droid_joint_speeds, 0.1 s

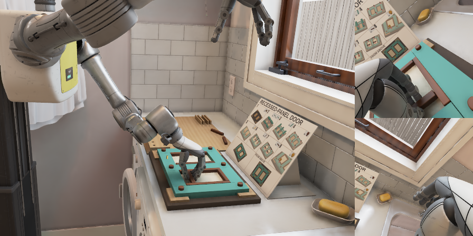R joints 79 74 -38 94 -104 96 -141, 626 -317 528, 0 0 -100, 99 -10 0, 104, tips 9 -10 133, 25 112 135, 7 113 135, -11 113 131. L joints 36 -1 -63 89 -7 -96 76, 553 -120 50, 1 3 -100, -100 -9 -2, 9, tips 16 -37 134, 24 -62 136, 6 -62 135, -12 -61 131. Torso joints 914. Base. Camera 423 -1147 560, 7 96 -28, 100 -6 5

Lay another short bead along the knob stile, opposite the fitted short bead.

[0.00, 0.00, 0.00, 0.00, 0.00, 0.00, 0.00, 0.00, 0.000, 0.000, 0.000, 0.000, 0.000, 0.000, 0.000, 0.000, 0.000, 0.000, 0.000, 0.000, 0.15, -0.02, 0.24, -0.03, 0.59, -0.18, -0.01, 0.90, 0.005, 0.025, 0.005, 0.000, -0.020, 0.000, 0.000, -0.010, 0.000, 0.000, -0.010, 0.000, -0.001, 0.000, 0.000, 0.00]
